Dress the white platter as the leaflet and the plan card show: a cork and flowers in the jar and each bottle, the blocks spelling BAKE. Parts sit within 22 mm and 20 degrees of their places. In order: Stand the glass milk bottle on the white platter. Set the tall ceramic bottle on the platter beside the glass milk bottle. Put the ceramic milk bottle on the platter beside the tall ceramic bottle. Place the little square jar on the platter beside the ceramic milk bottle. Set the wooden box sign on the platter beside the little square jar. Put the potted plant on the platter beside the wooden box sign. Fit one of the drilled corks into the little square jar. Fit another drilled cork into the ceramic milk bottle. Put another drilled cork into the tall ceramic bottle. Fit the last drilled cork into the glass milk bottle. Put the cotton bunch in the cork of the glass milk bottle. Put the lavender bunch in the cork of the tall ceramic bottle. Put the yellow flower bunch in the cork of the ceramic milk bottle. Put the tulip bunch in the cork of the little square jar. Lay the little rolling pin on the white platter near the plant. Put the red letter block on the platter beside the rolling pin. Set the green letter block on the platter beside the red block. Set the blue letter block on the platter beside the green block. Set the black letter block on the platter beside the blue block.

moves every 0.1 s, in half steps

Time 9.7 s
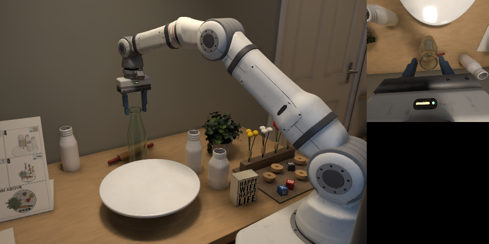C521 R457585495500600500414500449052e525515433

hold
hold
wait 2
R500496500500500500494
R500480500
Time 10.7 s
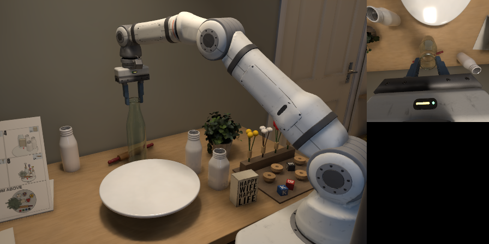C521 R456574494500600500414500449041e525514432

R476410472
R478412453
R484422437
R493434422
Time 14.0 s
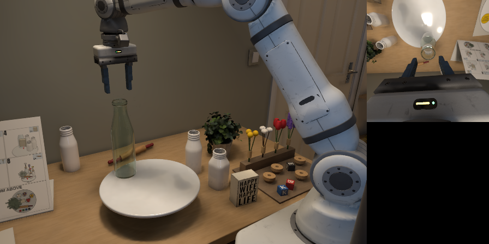C521 R453550452497600505418500443061e535491405

R477414546517474514500
R468426565517472514500
R459444583518472516500
R451468589517472518500
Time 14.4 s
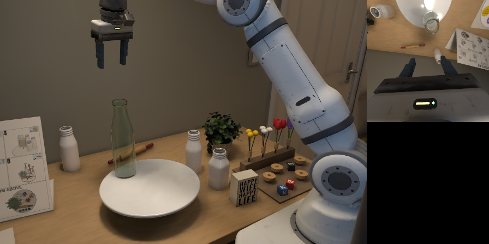C521 R446536467483597516431500427066e534493409

R444496590516472519500
R440524585516472519500
R439548577516472521500
R439566563515472522500
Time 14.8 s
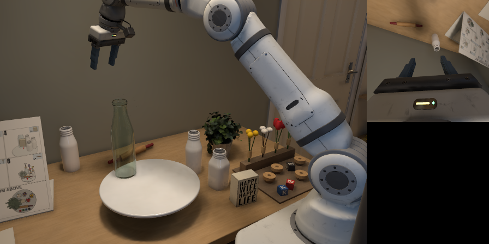C521 R433542484466592521448500415066e528501418

R441576549513472523500
R441584538512472525500
R441588529510474526500
R444590522510474526500
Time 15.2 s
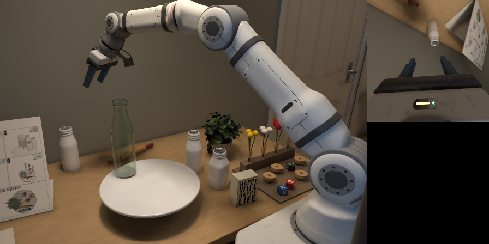C521 R420559492447583519466500406066e525507424

R443594515508474527500
R442594509506474528500
R443592504506474528500
R441590501504474527500
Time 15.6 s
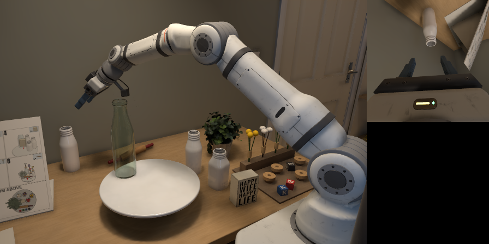C521 R408578494429570510486500401066e521517430

R439590497502474528500
R444580497501478526500
R454564497500484520500
R472538496501490513500
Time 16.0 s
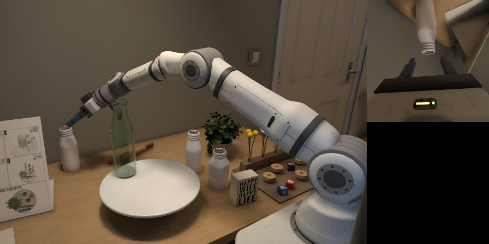C521 R397594494418558500501500400066e514533437

R488516497
R497502499499500503500
hold
R502502499
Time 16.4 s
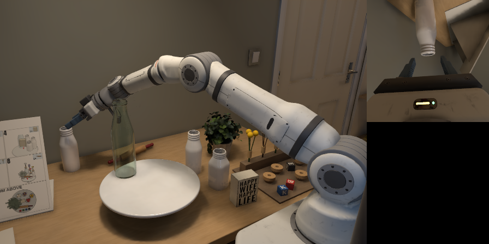C521 R396595494417556499501500400066e513536438

hold
hold
hold
hold
R482516499
